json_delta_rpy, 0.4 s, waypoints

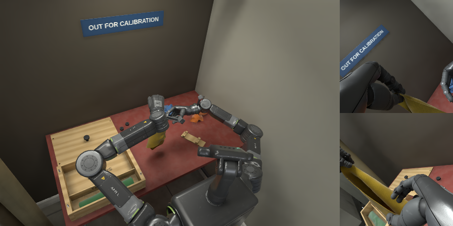R 509 -122 1147, -40 88 -26, 91 42 0, 28, tips 15 25 125, 24 68 126, 6 69 125, -10 40 66, -21 39 59. L 517 -29 1277, 58 -14 -81, -71 41 -58, 0, tips 14 -38 126, 24 -47 125, 8 -50 126, -10 -43 56, -22 -41 51. Base. Camera -194 369 2026, 60 -41 -69, -49 -87 9

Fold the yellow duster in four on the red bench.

{"right": {"position": {"x": -18.0, "y": 23.2, "z": 6.7}, "rotation": {"roll": 0.0, "pitch": 0.0, "yaw": 0.3}, "thumb": {"thumb_x": 0.1, "thumb_y": -0.3, "thumb_z": 0.1}, "index": {"index_x": 0.0, "index_y": 0.2, "index_z": 0.0}, "middle": {"middle_x": 0.0, "middle_y": -0.1, "middle_z": 0.2}, "ring": {"ring_x": -0.2, "ring_y": 0.0, "ring_z": 0.4}, "little": {"little_x": 0.2, "little_y": 0.0, "little_z": 0.4}}, "left": {"position": {"x": -0.2, "y": 0.0, "z": 0.0}, "thumb": {"thumb_x": 2.8, "thumb_y": -20.1, "thumb_z": -7.3}, "index": {"index_x": -3.3, "index_y": 6.8, "index_z": -3.1}, "middle": {"middle_x": -1.8, "middle_y": 8.3, "middle_z": -5.2}, "ring": {"ring_x": -0.4, "ring_y": 0.4, "ring_z": -0.1}, "little": {"little_x": 0.4, "little_y": 0.0, "little_z": 0.0}}, "base": {"forward": -0.1, "left": 0.0, "turn_left": 0.0}}
